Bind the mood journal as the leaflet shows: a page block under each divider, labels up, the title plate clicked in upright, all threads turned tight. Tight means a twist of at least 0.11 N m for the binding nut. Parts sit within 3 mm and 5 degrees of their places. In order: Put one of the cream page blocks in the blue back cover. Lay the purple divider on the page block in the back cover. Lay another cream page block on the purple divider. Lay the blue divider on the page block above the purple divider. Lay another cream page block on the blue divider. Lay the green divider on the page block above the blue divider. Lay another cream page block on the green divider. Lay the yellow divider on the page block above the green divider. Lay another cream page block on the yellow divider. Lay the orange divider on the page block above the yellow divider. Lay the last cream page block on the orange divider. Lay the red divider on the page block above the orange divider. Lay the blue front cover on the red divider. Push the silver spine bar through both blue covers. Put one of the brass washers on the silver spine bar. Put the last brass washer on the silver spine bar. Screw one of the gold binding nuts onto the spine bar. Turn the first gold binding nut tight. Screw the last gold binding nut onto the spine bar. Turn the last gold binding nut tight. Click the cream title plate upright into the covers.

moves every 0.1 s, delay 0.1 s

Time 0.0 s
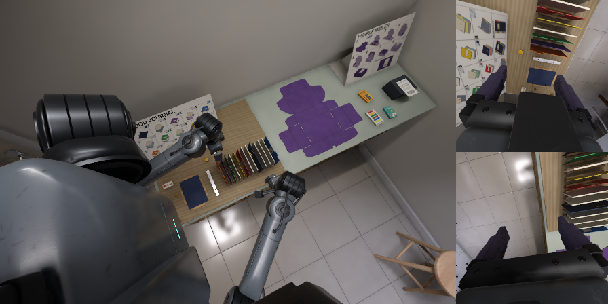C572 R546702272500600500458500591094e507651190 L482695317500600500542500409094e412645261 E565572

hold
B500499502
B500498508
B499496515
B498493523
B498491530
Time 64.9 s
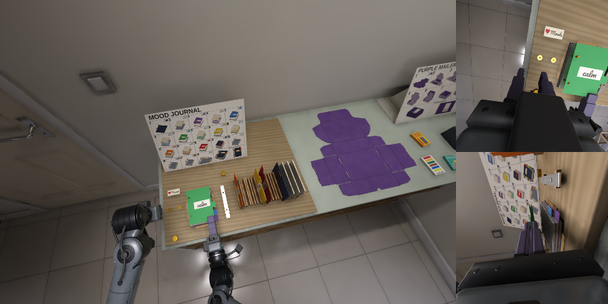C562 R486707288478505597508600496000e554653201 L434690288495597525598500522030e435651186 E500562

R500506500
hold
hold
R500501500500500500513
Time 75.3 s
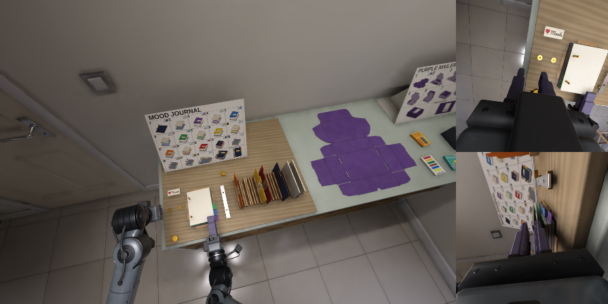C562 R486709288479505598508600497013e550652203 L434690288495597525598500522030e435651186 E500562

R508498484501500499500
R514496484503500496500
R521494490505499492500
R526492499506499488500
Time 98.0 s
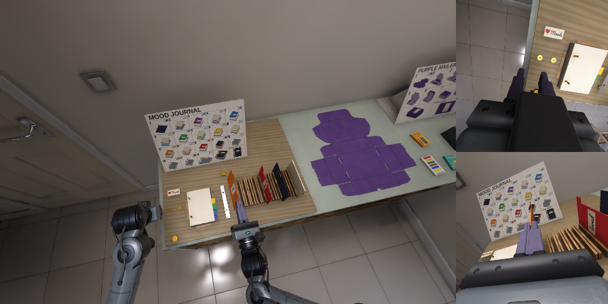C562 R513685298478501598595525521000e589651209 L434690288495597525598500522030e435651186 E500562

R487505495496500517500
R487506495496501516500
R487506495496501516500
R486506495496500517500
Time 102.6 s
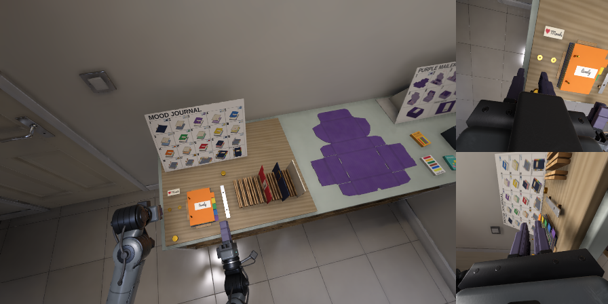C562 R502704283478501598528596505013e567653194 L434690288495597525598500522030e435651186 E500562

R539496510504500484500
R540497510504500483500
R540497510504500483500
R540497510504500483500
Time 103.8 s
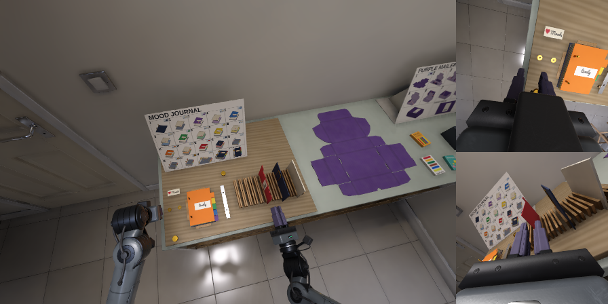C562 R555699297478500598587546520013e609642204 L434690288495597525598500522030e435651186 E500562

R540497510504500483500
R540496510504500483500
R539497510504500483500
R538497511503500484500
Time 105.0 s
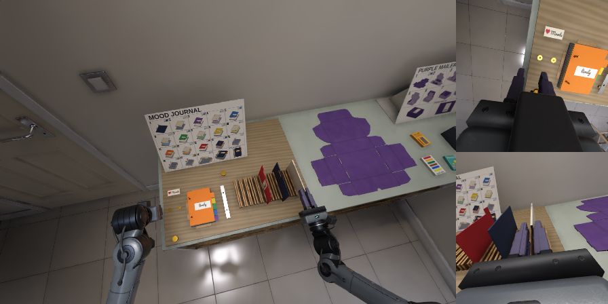C562 R583697315478500598598500522013e621634214 L434690288495597525598500522030e435651186 E500562

hold
hold
R500500500500500500487
hold
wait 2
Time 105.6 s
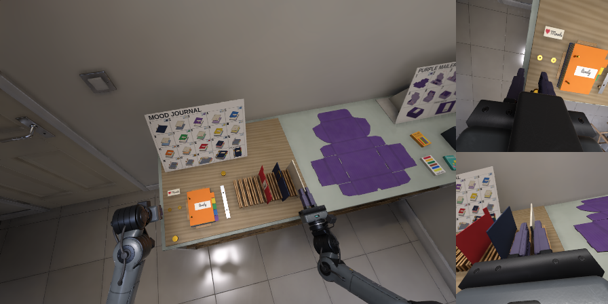C562 R583697315478500598598500522011e621633214 L434690288495597525598500522030e435651186 E500562

hold
hold
R500496500
R500487500
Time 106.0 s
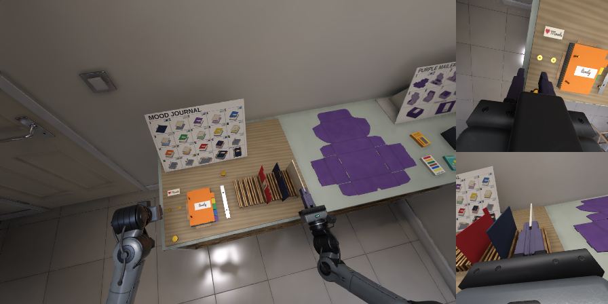C562 R584696315478500598598500522003e622633214 L434690288495597525598500522030e435651186 E500562

R500475500
R500462500
R500452500e528469502
R500448500
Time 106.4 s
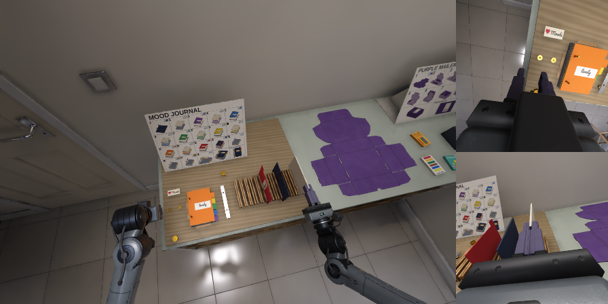C562 R584683315478501598598500522003e629626214 L434690288495597525598500522030e435651186 E500562

R494451499500500503500
R483458496500500507500
R472473493499500512500
R463491490497500516500
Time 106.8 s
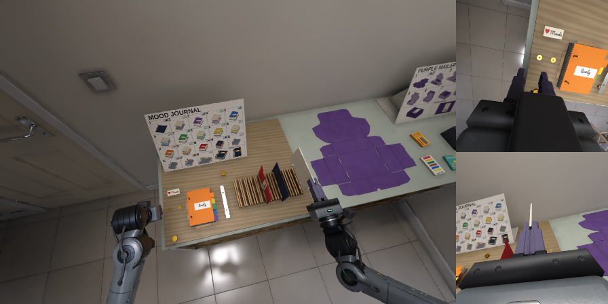C562 R579663314479500598597507521003e638614214 L434690288495597525598500522030e435651186 E500562

R458502489497499517500
R457505489497499518500
R458505489496500518500
R458506489496500518500
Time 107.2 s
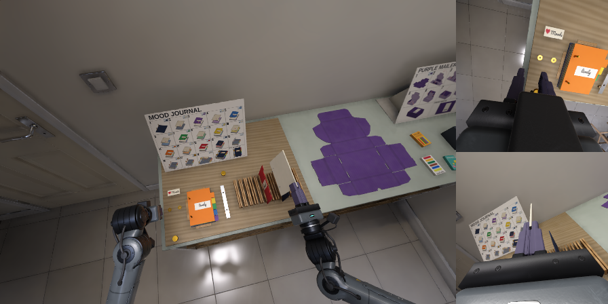C562 R560664309478500598592534521003e632623212 L434689288495597525598500522030e435651186 E500562

R458509488496500518500e473526497
R458513488496500518500e470527497
R458516489496500518500
R457519488495500518500
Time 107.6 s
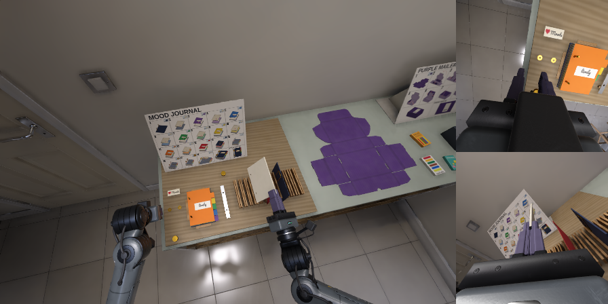C562 R542669304478500598579559517003e620635210 L434690288495597525598500522030e435651186 E500562

R457521488495500517500
R458521488495500517500
R458521488495500518500
R459521488495500518500
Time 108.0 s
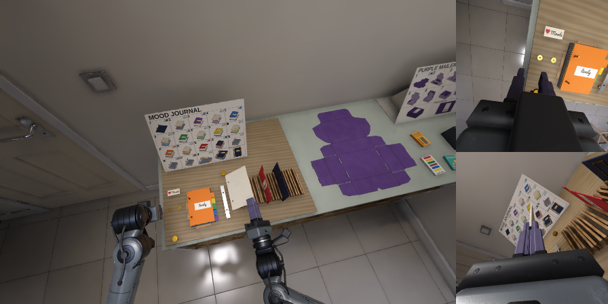C562 R520679298478502598556582511003e598648205 L434689288495597525598500522030e435651186 E500562

R458521488495500517500
R458521488495500517500
R458521488495500518500
R458521488495500518500
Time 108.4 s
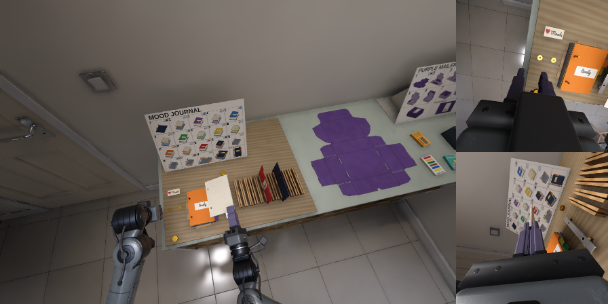C562 R504687293478503597536593505003e584652202 L434689288495597525598500522030e435651186 E500562

R460522489496501517500
R464523490496501515500
R474523492497500511500
R489521497
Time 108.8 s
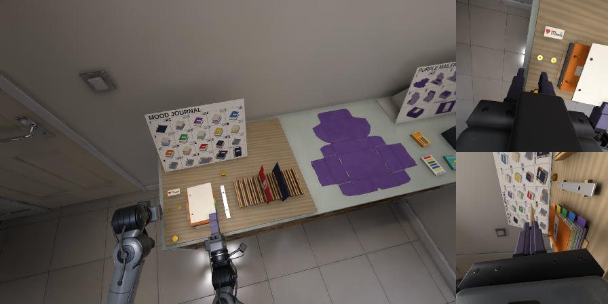C562 R487697288478503598511599499003e563653198 L434689288495597525598500522030e435651186 E500562

R498515500
R501507500
R500501500499500500500
R500500500
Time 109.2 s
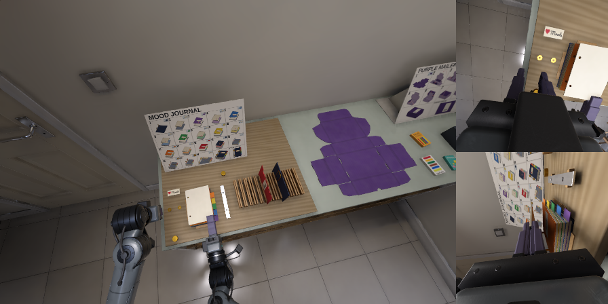C562 R486702288478504597509600499003e556653199 L434689288495597525598500522030e435651186 E500562

hold
R500502501
R500505501
R500508501
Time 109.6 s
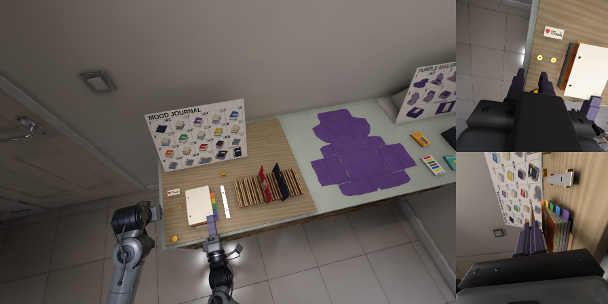C562 R486703288478504597509600498003e556653199 L434689288495597525598500522030e435651186 E500562

R500511501
R500508500
R500503500
hold
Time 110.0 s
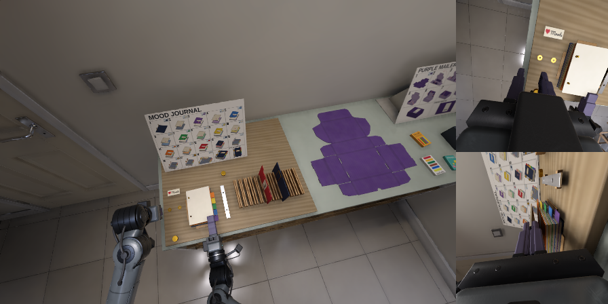C562 R486706288478504597509600498003e553652199 L434689288495597525598500522030e435651186 E500562

hold
R500500500500500500510
hold
hold
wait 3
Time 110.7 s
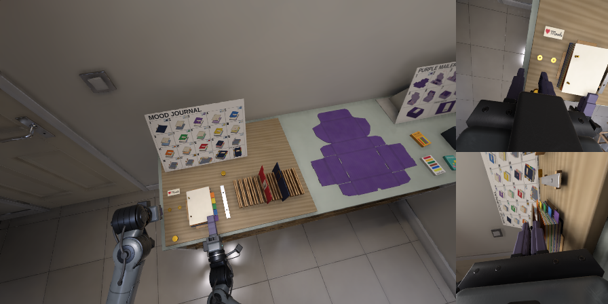C562 R486707288478504597509600498013e553652199 L434689288495597525598500522030e435651186 E500562

R501500496
R503500489
R508498485501500499500
R516495484503500497500e517501494
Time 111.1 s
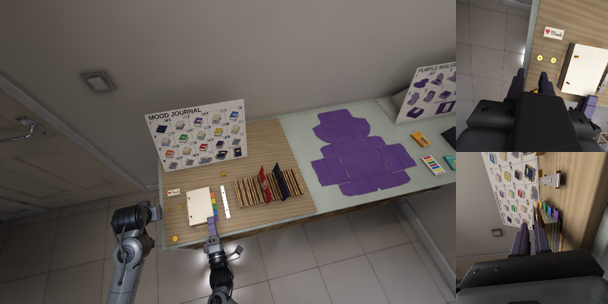C562 R486707286478504597509600498013e553652198 L434689288495597525598500522030e435651186 E500562

R523493490504500492500
R529493499505500487500
R530494505506500485500
R527495507505500484500
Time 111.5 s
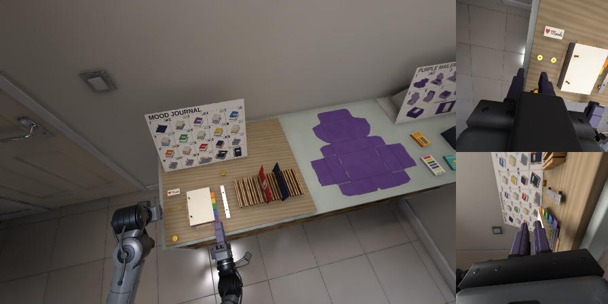C562 R496704282478502598521598503013e564653196 L434690288495597525598500522030e435651186 E500562

R524497507504500483500
R524497507504500483500
R524496507504500483500
R524497507504500483500
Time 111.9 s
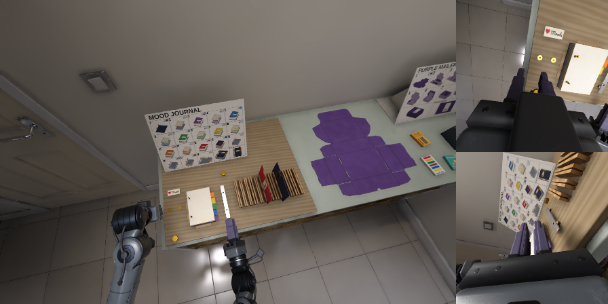C562 R507702285478500598545589510013e575653199 L434690288495597525598500522030e435651186 E500562

R524497506504500483500
R524497506504500483500
R525497507504500483500
R524497507504500483500
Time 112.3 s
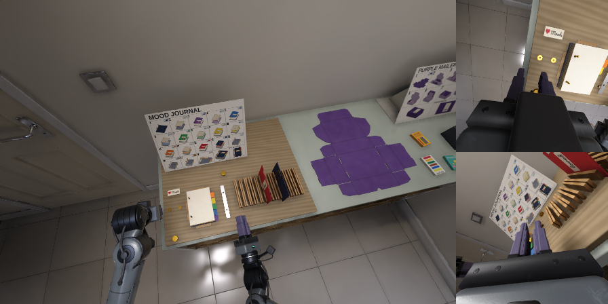C562 R518701288478500598567573515013e586652202 L434690288495597525598500522030e435651186 E500562

R524497507504500483500
R524497506504500483500
R524496506503500483500
R524497507503500483500
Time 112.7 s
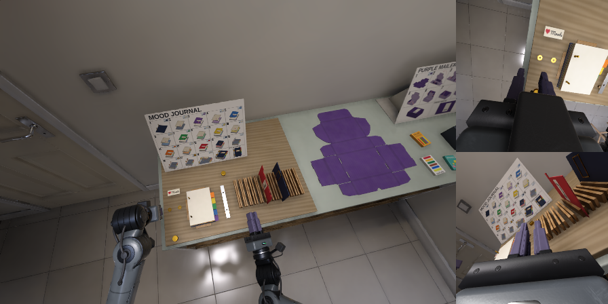C562 R529699291478500598584552519013e595649205 L434690288495597525598500522030e435651186 E500562

R524497507504500484500
R524497507504500483500
R523497506504500483500
R524496506504500483500
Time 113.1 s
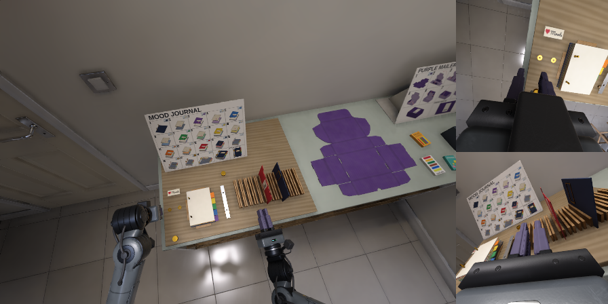C562 R540698294478500598594527521013e603646208 L434690288495597525598500522030e435651186 E500562

R521497509504500485500
R516498513503500488500
R509498516502500492500
R502499518
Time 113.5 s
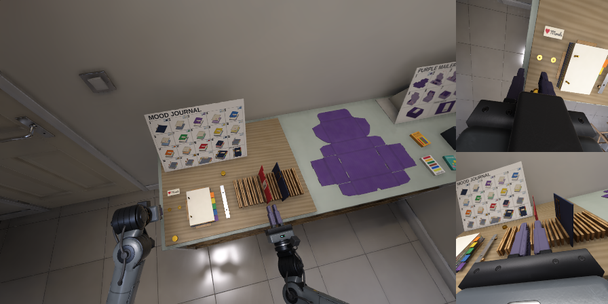C562 R548697298478500598597503522013e609642211 L434690288495597525598500522030e435651186 E500562

R497500518500500499500
R495500516e496502512
R497500512
hold
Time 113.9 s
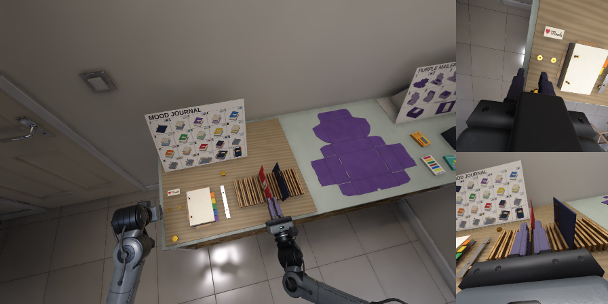C562 R548697306478500598598500522013e608643215 L434690288495597525598500522030e435651186 E500562

hold
hold
hold
R500500500500500500487
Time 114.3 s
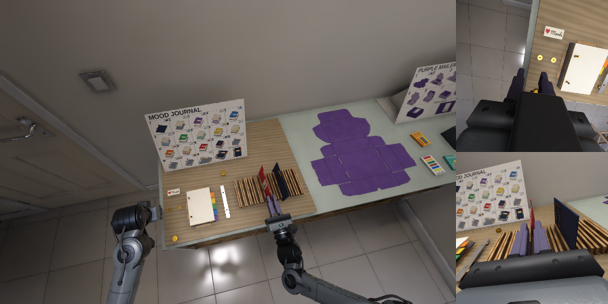C562 R548697307478500598598500522013e608643216 L434690288495597525598500522030e435651186 E500562

R500500500
hold
hold
R500499500
R500492500
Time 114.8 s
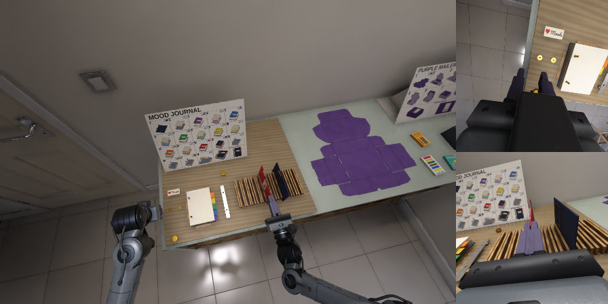C562 R548697307478500598598500522001e608643216 L434690288495597525598500522030e435651186 E500562

R499484500
R496473499500500502500
R492467498499500505500
R484478495498500511500
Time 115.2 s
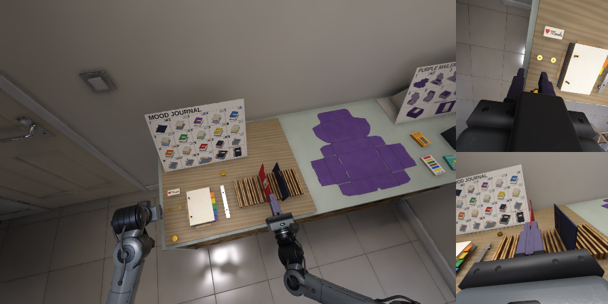C562 R548690307479500598598500521000e612640216 L434690288495597525598500522030e435651186 E500562

R478495493497500515500
R474503492496500517500
R474505493496500517500
R475506493496500517500
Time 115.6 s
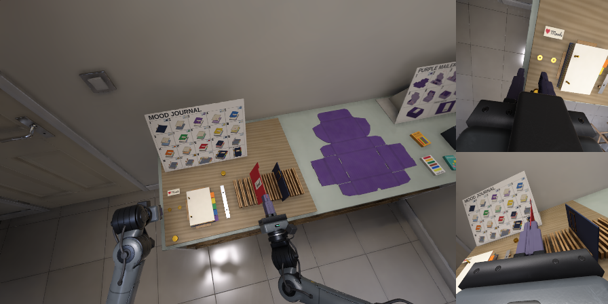C562 R537685304478501598595525521000e608643214 L434690288495597525598500522030e435651186 E500562

R475506492496500517500
R475506492496501517500
R475506492496501517500
R474505492496500517500
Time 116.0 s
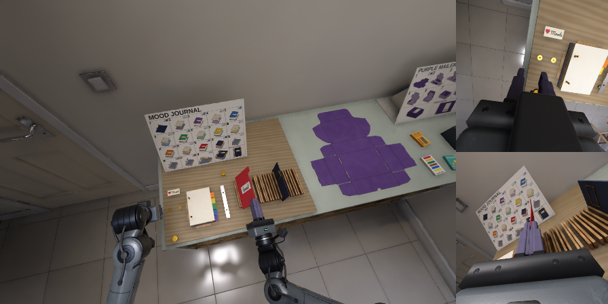C562 R528687301479501598586547518000e600647211 L434690288495597525598500522030e435651186 E500562

R475505492496500516500e479507497
R475506492496500516500
R475506493496500517500
R475506492496500517500
